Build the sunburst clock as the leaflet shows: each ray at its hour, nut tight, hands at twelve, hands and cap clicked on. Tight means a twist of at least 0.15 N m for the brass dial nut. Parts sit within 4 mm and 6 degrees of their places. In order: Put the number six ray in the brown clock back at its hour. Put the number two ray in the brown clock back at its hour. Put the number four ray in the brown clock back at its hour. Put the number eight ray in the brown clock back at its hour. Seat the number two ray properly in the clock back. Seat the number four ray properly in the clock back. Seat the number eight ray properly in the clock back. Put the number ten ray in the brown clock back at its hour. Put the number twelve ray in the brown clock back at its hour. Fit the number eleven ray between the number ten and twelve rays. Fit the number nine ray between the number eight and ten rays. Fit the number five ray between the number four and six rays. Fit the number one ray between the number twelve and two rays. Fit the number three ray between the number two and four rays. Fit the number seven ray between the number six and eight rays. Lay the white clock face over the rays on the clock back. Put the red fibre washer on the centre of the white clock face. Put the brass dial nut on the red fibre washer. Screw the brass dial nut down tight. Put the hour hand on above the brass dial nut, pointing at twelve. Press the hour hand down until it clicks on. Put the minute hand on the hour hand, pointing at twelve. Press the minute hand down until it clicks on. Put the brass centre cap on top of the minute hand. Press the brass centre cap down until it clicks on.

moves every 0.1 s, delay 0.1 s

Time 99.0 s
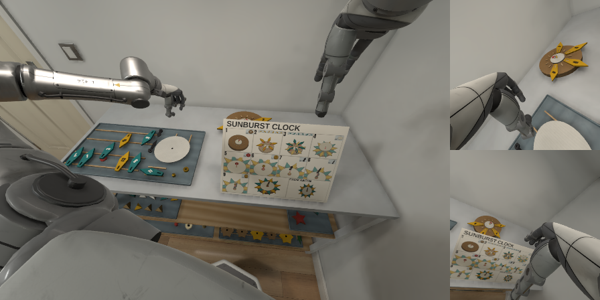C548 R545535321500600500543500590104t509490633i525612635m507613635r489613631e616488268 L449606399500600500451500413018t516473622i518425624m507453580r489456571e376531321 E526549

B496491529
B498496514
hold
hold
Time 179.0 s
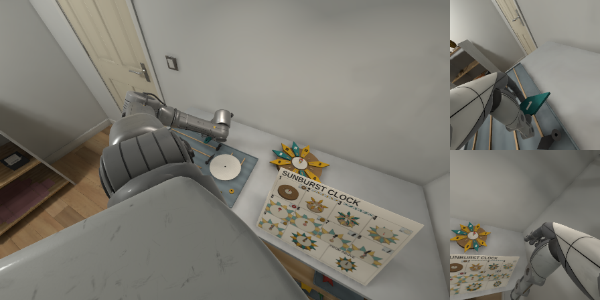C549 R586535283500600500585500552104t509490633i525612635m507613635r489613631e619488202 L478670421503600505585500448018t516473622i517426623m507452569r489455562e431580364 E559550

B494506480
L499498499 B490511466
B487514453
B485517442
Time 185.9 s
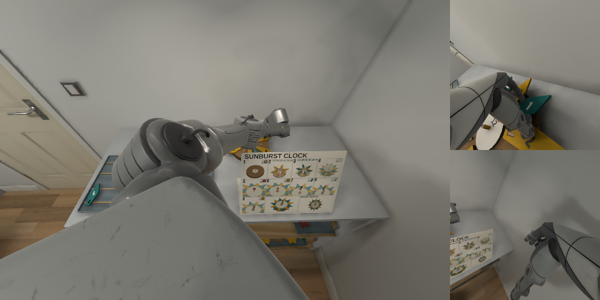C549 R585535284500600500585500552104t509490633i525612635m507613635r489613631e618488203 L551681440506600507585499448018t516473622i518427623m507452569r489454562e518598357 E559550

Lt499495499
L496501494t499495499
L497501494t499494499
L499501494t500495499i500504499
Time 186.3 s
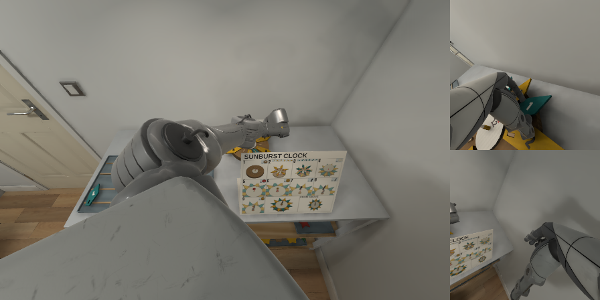C549 R585535284500600500585500552104t509490633i525612635m507613635r489613631e618488203 L551681439505600507585499448018t516474622i518427623m507452569r489454562e515598358 E559550

L499501495t500495499
L499501496t499495500
L498501497t499495500
Lt500495500
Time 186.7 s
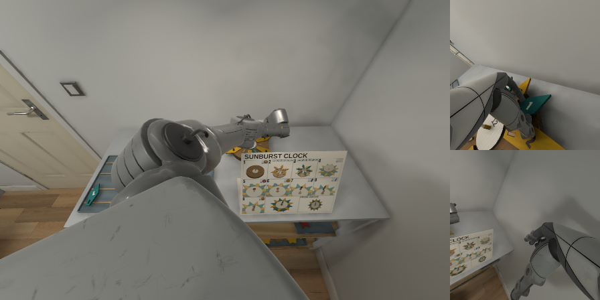C549 R585535284500600500585500552104t509490633i525612635m507613635r489613631e618488202 L551681439505600507585499448018t516473622i518427623m507452569r489454562e516598357 E559550

Lt500495499
hold
hold
Lt500495499
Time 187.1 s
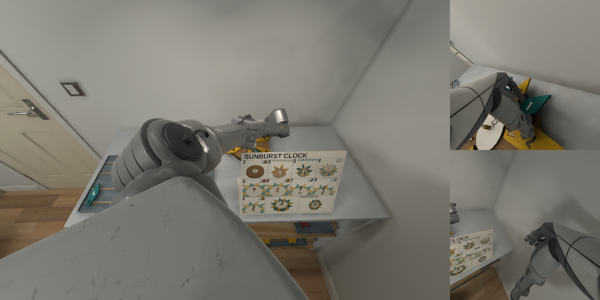C549 R585535284500600500585500552104t509490633i525612635m507613635r489613631e618488203 L551681439506600507585499447018t516473622i518427623m507452569r489454562e516598357 E559550

Lt500496500i501504499
Lt500498500i500502500
Lt500501500i500499500
hold
Lt500501500i500499500
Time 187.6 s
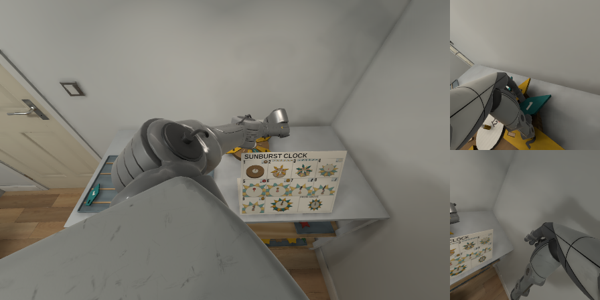C549 R585535284500600500585500552104t509490633i525612635m507613635r489613631e618488203 L551681439506600507585499448018t516474622i518426623m507452569r489454562e516598357 E559550

Lt500502500i500498500
Lt499503500i499497500
Lt499505500i499496500
Lt499505501i499495501
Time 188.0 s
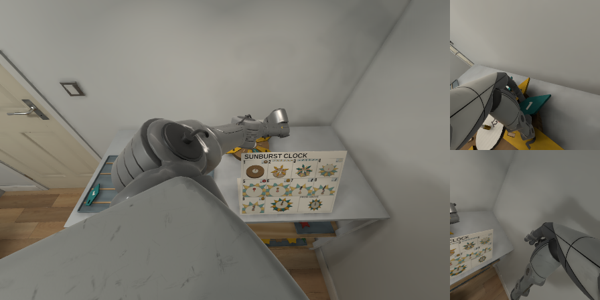C549 R585535284500600500585500552104t509490633i525612635m507613635r489613631e618488203 L551681439506600507585499448019t516474621i518425623m507452569r489454562e516598357 E559550

Lt499505501
Lt499506501i499495501
L498499496t499506501i499495501
L498497496i499494501
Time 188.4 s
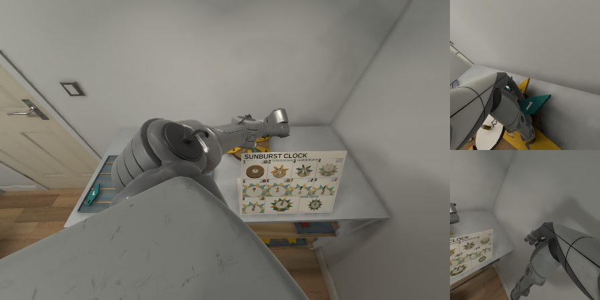C549 R585535284500600500585500552104t509490633i525612635m507613635r489613631e618488203 L551681439506600507585499448021t516475621i517425623m507452569r489454562e516598357 E559550

L498493496t499506501
L498489496t499504501i499496501e491496507
L498485496t500500501i500499501m500500501e490494509
L498483497t500496500i500502500m500501505r500502505e492494508
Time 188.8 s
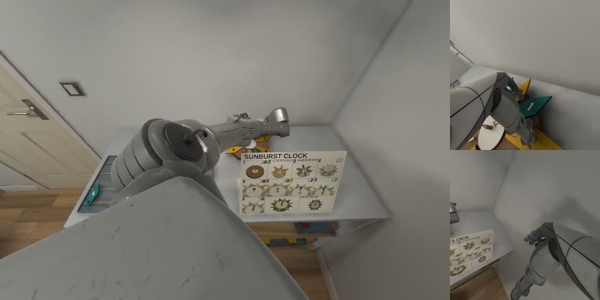C549 R585535284500600500585500552104t509490633i525612635m507613635r489613631e617488202 L551679438505600507585499448030t514481622i516419624m507452569r489454562e512597359 E559550

L499488497m500500506r500501506e498497503
L499494498m500500507r500501506e505499499
Lm500500506r500501505e507499498
Li500501500
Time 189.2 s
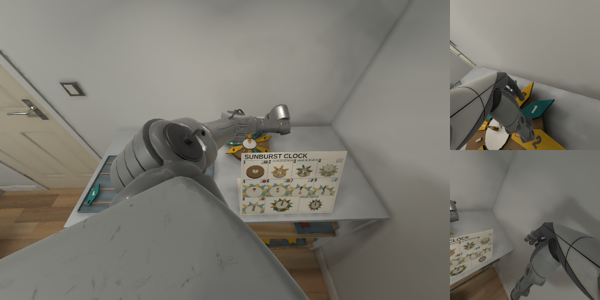C549 R585535283500600500585500552104t509490633i525612635m507613635r489613631e618488202 L551675438505600507585499448025t515478622i517421624m507453576r489455567e508596362 E559550

L499498497m500500502r500501502
L497498494498500502500t500497500i500503500
L494499490496500503500i500503499
L494503488496500503500t500499500i500501500
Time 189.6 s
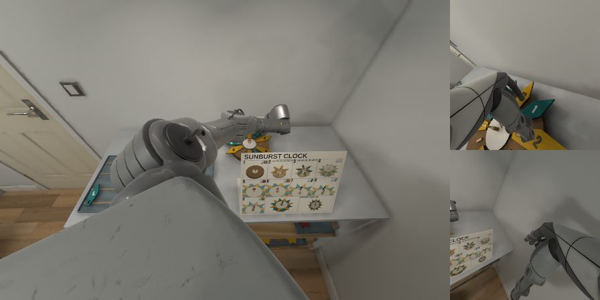C549 R585535283500600500585500552104t509490633i525612635m507613635r489613631e618488202 L550675438504600506585499448024t515477622i517422624m507453580r489457571e508596362 E559550

L494508489496501503500i500501500
L495509492497501503500t500497499i500504499m500500499r500500499
L498507496t500499500i500501500m500500501r500500501
L499503497t500499500m500500501r500500501
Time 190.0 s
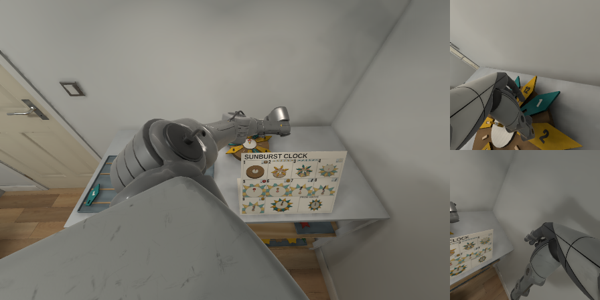C549 R585535283500600500585500552104t509490633i525612635m507613635r489613631e618488202 L548678434500600500585500447020t515475622i517425623m507453580r489457571e509597361 E559550

hold
Li500499500
hold
hold
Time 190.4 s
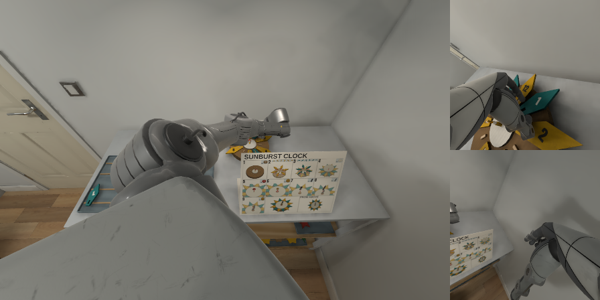C549 R585535283500600500585500552104t509490633i525612635m507613635r489613631e618488202 L548679434499600500585500447020t516474622i517425624m507453580r489457572e510598360 E559550

hold
hold
L499498497
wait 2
Lt500499500i500501500
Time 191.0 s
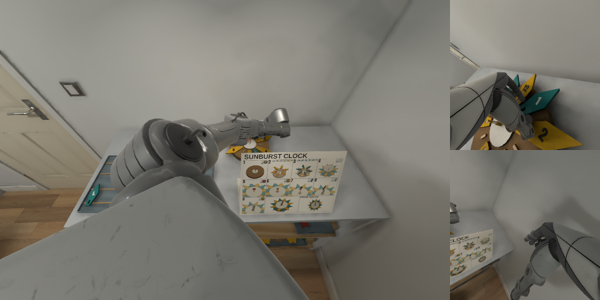C549 R585535283500600500585500552104t509490633i525612635m507613635r489613631e618488202 L548679434499600500585500447020t516474622i517424623m507453580r489457572e510598360 E559550

L499498497t501496500i501504500
Lt501495500i501505500
Lt501495500i501505500
Lt501495500i500505500
Lt501496500i500505500
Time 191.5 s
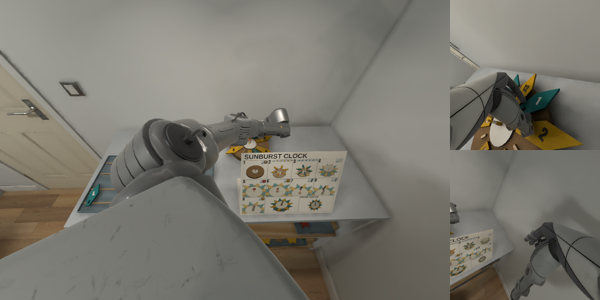C549 R585535283500600500585500552104t509490633i525612635m507613635r489613631e618488202 L548679434499600500585500447013t516470622i518429624m507453580r489457572e510598360 E559550

Lt500499500i500501500
Lt500497499i500503498m500500499r500500499
Lt500495499i501505498m500500496r500500497
L498498497500501500500t500496499
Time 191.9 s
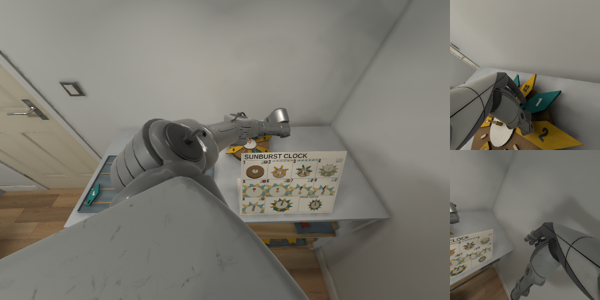C549 R585535283500600500585500552104t509490633i525612635m507613635r489613631e618488202 L548679434499600500585500447010t517468622i518430624m507453580r489457571e510598360 E559550

L498498497500504500500t501495499m500500497r500500497
Li500505498m500500497r500500497
L498499497m500500497r500500497
L499499497i501505498m500500497r500500497
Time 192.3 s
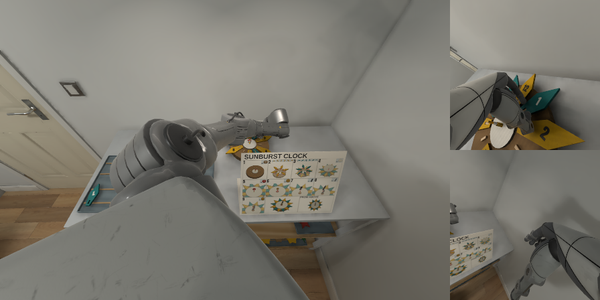C549 R585536283500600500585500552104t509490633i525612635m507613635r489613631e618488202 L548679433499600500583500444009t517467622i518431624m507453576r489457567e507598361 E559550

Lm500500497r500499497
hold
Lm500499497r500499498
Lt500496499r500499499
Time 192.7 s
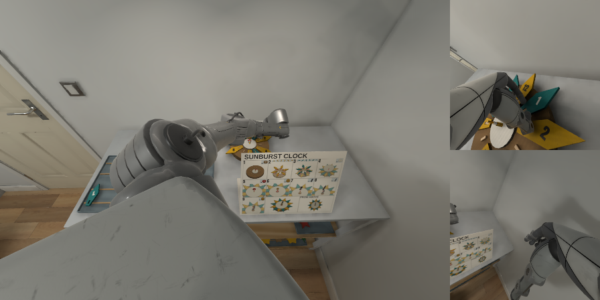C549 R585536283500600500585500552104t509490633i525612635m507613635r489613631e618488202 L548680433499600500583500444009t517467622i518431624m507453572r489456564e507598361 E559550

Lt500498499i500502499m500501500
Lt500501500i500499500m500501502r500501501
Lr500501501
Lt500501500
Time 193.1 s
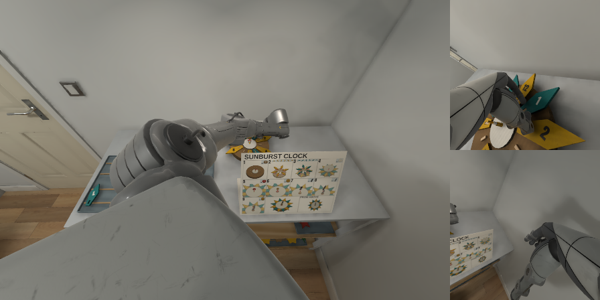C549 R585535283500600500585500552104t509490633i525612635m507613635r489613631e618488202 L548680433499600500583500444009t517467622i518431623m507453571r489456563e507598361 E559550

Lt499504500i499497500m500500503r500500503
Lm500500506r500501505
Li500498500m500500506r500501506
Li500499500m500500505
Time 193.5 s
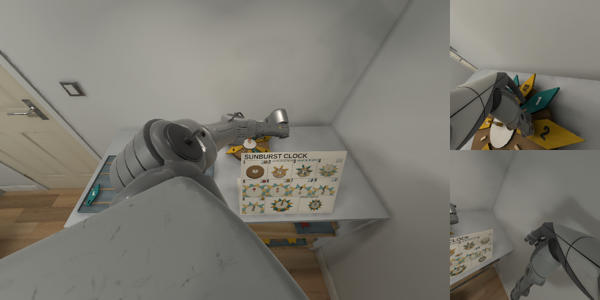C549 R585535283500600500585500552104t509490633i525612635m507613635r489613631e618488202 L548680433499600500583500444014t516471622i518428624m507453576r489457567e507598361 E559550

L499497498r500500503
L499495498
L499491498
L499487498
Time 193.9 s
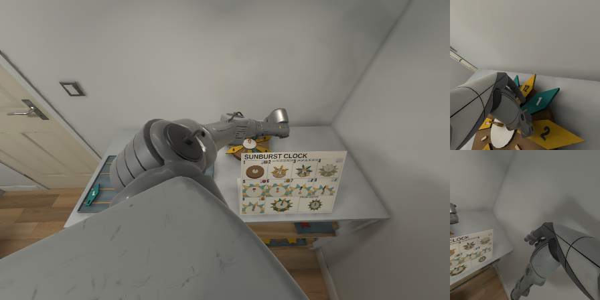C549 R585536283500600500585500552104t509490633i525612635m507613635r489613631e618488202 L548679433499600500583500444015t516471622i518427624m507453580r489457571e507598361 E559550

L498485498
L498484498
L499489498
L499495498500500500500
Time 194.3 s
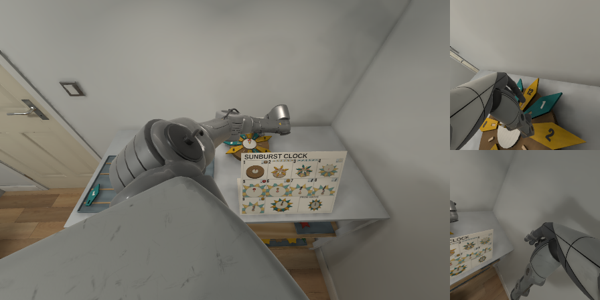C549 R585535283500600500585500552104t509490633i525612635m507613635r489613631e618488202 L548673433500600500583500444015t516471622i518427624m507453580r489457571e503597364 E559550

hold
hold
L499488498
L495478496
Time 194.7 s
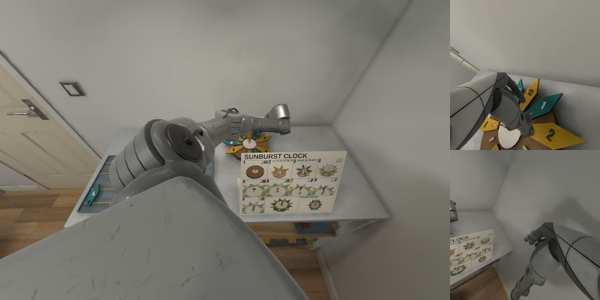C549 R585536283500600500585500552104t509490633i525612635m507613635r489613631e618488202 L548672433499600500583500444015t516471622i518427624m507453580r489457571e502596364 E559550

L480475490499501500500e464492513
L462477483498503500500e444493515
L449487478497504500500e435495510
L442497474497504501500e435496504
